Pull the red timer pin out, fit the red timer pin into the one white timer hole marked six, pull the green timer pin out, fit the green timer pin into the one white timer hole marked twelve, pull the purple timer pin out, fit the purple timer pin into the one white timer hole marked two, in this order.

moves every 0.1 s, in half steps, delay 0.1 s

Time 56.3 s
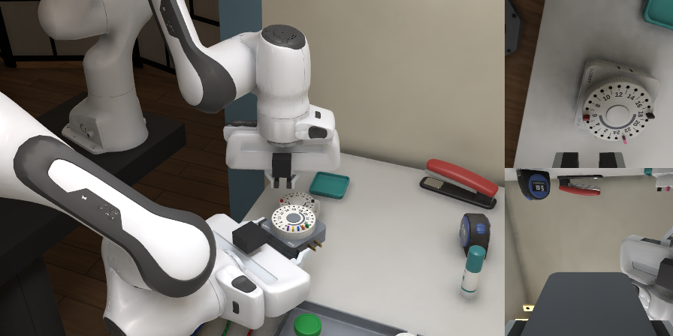C534 R513659432575500566434500575074e385582408 L514668478500600500599500488014e442555549

L511434422500524500500
L512432420500524500500
L512432420500524500500
L513438419500526500500
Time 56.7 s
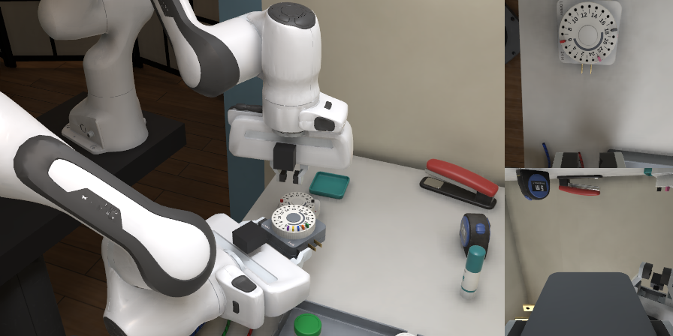C534 R513659432575500566434500575074e385582408 L516653460500600500595500469014e443558545

L514450417500530500500
L514464417500536500500
L513482414500544500500
L513494414498548499500
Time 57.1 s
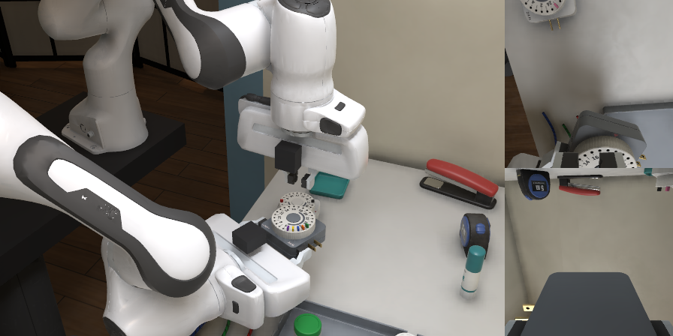C534 R513659432575500566434500575074e385582408 L519645442500600501583501444014e448568535

L509504428498542499500
L509508447498532499500
L507518469499518502500
R500500500 L503526488
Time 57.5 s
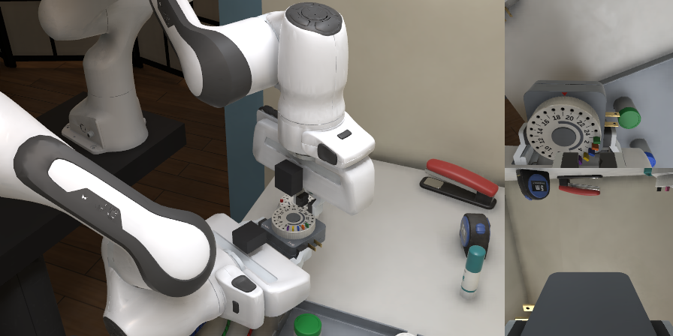C534 R513659432575500566434500575074e385582408 L521646430499600501566501425014e453580528

L501518498498500499500
hold
hold
L500502500
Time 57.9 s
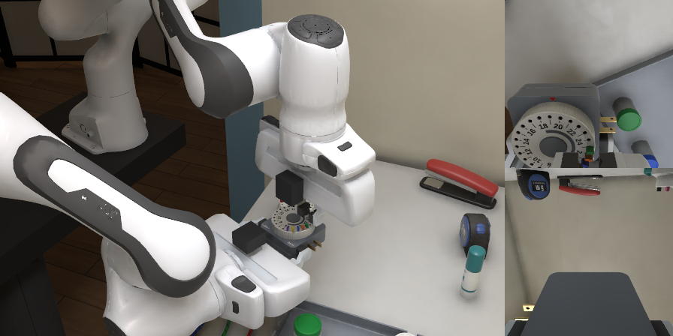C534 R513659432575500566434500575074e385582408 L521648429500600500566500425014e453580528

L500502500
hold
L500502500
L500510500
L501514498501502498500
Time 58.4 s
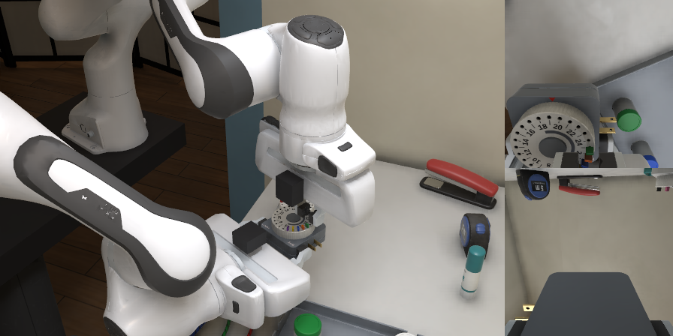C534 R513659432575500566434500575074e385582408 L521649429500600500566500425014e453580527

L501514498
L500508500500500500500
hold
hold
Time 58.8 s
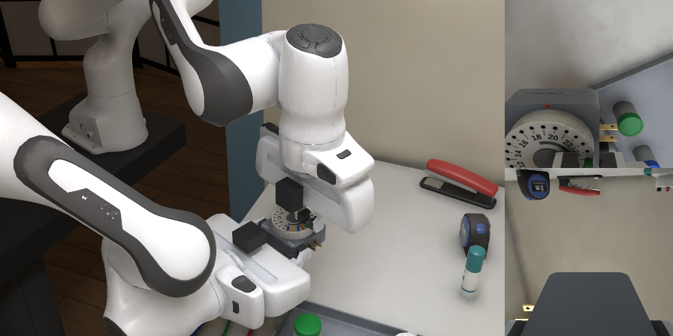C534 R513659432575500566434500575074e385582408 L521652429500600500566500424014e453581527

L500498500500500500486
hold
hold
hold
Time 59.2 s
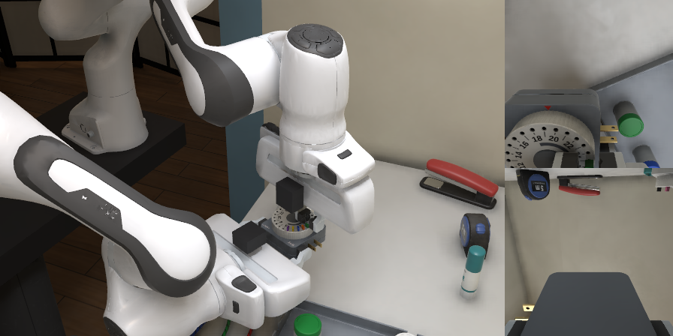C534 R513659432575500566434500575074e385582408 L521651429500600500566500424014e453581527

hold
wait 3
L500494500
L500486500
L498472499
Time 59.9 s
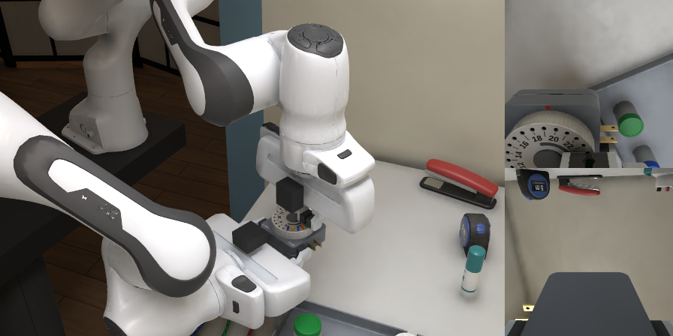C534 R513658432575500567433501575074e385582408 L521651429500600501566500424005e453581527

L500462500
L500458507500504500500
L502468520500510500500
L500482545500526500500e485456528
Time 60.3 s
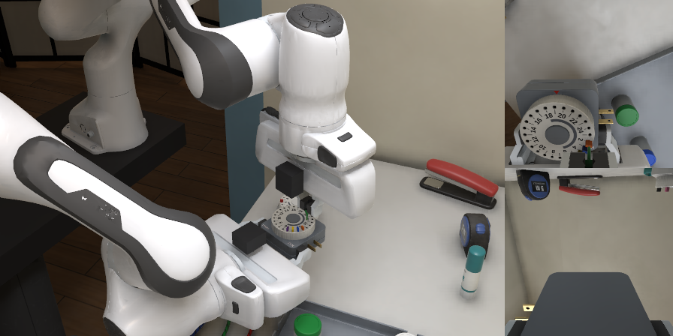C534 R513659432575500566434500575074e385582408 L521643431500600500564500423005e452577529

L498492567500540500500
L500502580500546500500
L503512586502546501500
L501526590501538503500
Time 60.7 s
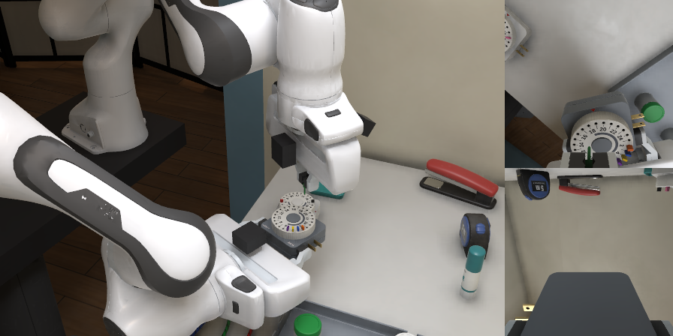C534 R513659432575500566434500575074e385582408 L521642445501600500537500407005e449564540

L499538589499528502500
L500552587500522500500
L501560585502520501500
L501562585502520501500
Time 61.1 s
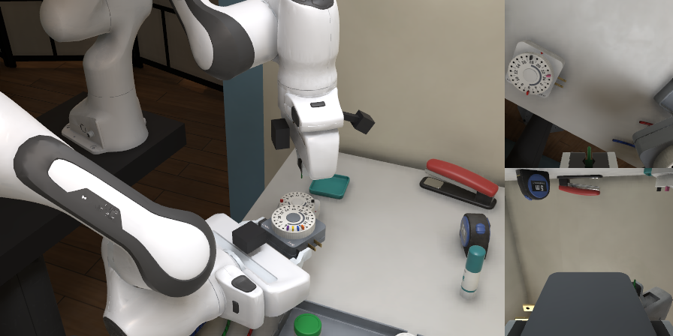C534 R513659432575500566434500575074e385582408 L521652465500600499515499401005e447557550

L501560585500520500500
L499558582500520500500
L500556575500518500500
L501550555502512501500
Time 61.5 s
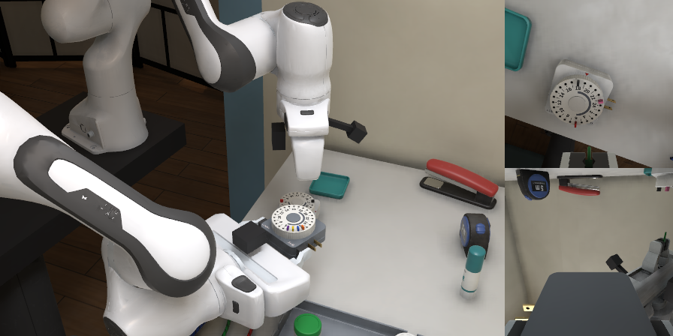C534 R513659432575500566434500575074e385582408 L521667485500600499498499400005e447555555

L502542532503506499500
L499536513
L499530506
L500518500500500500500
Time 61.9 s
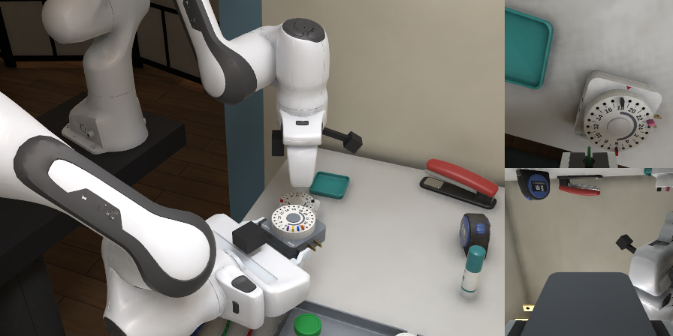C534 R513659432575500566434500575074e385582408 L521675490500600500495500400005e449556554

hold
hold
L500500500
hold
L500506500498502499500
